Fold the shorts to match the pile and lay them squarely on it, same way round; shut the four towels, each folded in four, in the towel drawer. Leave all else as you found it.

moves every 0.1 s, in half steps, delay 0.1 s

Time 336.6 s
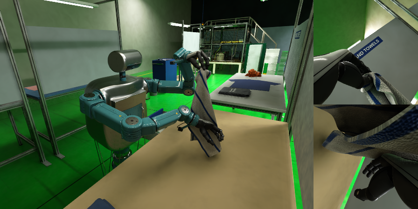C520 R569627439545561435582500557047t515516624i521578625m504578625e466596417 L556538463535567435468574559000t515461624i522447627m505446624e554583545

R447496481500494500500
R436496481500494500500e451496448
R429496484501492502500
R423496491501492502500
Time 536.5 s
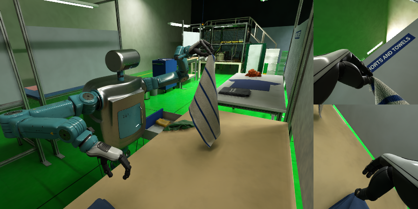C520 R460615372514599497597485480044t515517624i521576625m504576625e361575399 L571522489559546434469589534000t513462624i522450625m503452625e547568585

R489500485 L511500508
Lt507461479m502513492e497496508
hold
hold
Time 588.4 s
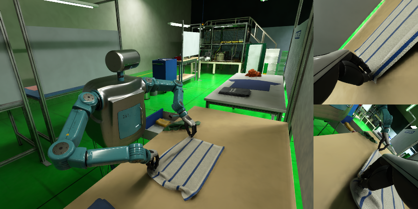C520 R489657430509598515552483583000t517540625i522553626m503553625e404607391 L553658509508599493427510568000t517456623i522441625m504452623e538594600

Rt498477500i499521499m501517500 Lt498527501i499484501m500478501
Ri499516498m501512500 Lt499519501i500489501m500484500
Rt500494500i500506499m501505500 Lt500506500i500497500m500493500
Ri500501500m500502500
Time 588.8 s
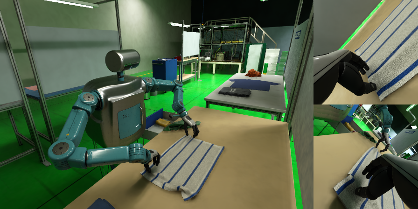C520 R489657430509599514552483583041t515519625i521575625m504574625e404607391 L554658509508599493427510568040t515481624i521425626m504427625e538594600

Rt500501500i500498501 Lt500499500
hold
Ri500499500
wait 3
R500498500 L500494500
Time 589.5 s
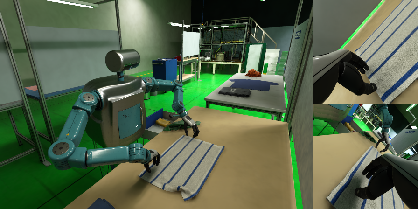C520 R489657430509599515552483584040t515519624i521574625m504574625e405607391 L553658509508599493427510568040t515481624i521426625m504426625e538594600

R500488500 L501478497500502500500
R499478498 L503460496500504500500
R499470498498502501500 L503446496500504500500
R500464500 L504444494500508500500
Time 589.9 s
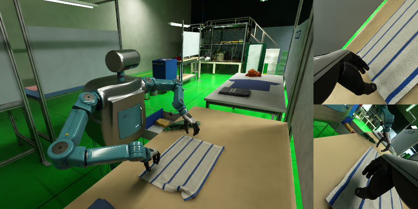C520 R488654430509599514552483583040t515519624i521574625m504574625e404606391 L554652509508599493428510569040t515481624i521426625m504426625e538592601

R502458499498502501500e503476492 L507454486500518500500
R504456503497502504500 L507466477499526498500
R511460515495502504500 L506470462499532498500
R519468526495502504500 L506472446501536497500
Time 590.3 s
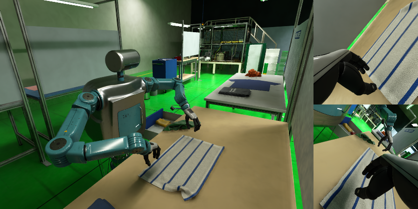C520 R489645430508599512554486583040t515519624i521574625m504574625e405602389 L555643505507599492439511578040t515481624i521426625m504426625e538589602

R528480536495502503500 L504476434502536499500e531502448
R532488540495502503500 L502480424502536499500e535500439
R534492544496502502500 L501484418501536497500
R533494546498502501500 L501488413499536498500
